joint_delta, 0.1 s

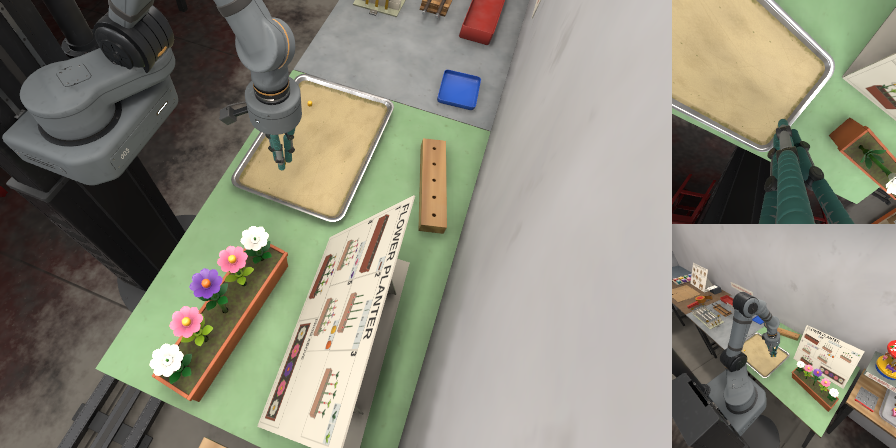R joints -60 60 20 131 -8 34 -88, 416 135 131, 0 1 -100, 98 -20 0, 14. Torso joints 779. Base. Camera 715 -353 871, -15 45 -88, 93 37 3

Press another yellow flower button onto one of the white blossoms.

R578500463495482545364495 B500500500
